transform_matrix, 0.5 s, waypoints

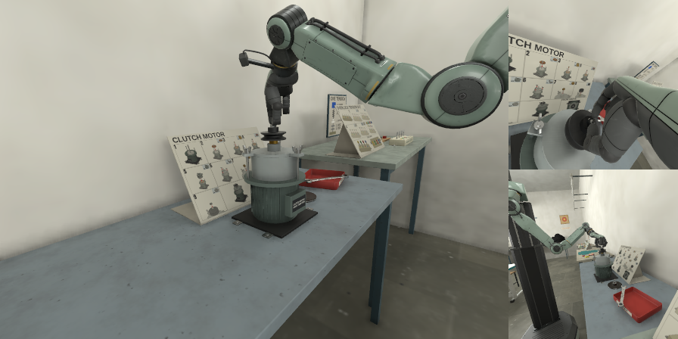R 241 616 290, 10 5 -99, 90 42 11, 6, tips 20 37 129, 26 70 131, 8 54 76, -13 52 69. Base. Camera -433 366 337, 88 42 -24, 42 -91 -4
matrix: -0.422 0.901 0.097 0.241 0.907 0.419 0.046 0.616 0.001 0.107 -0.994 0.290; gripper: 0.006; thumb: 0.020 0.037 0.129; index: 0.026 0.070 0.131; middle: 0.008 0.054 0.076; ring: -0.013 0.052 0.069
base: 0.000 0.000 0.000

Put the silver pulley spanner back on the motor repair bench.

matrix: -0.421 0.902 0.098 0.241 0.907 0.418 0.046 0.616 0.001 0.108 -0.994 0.324; gripper: 0.014; thumb: 0.022 0.033 0.128; index: 0.023 0.079 0.130; middle: 0.008 0.053 0.089; ring: -0.013 0.049 0.079
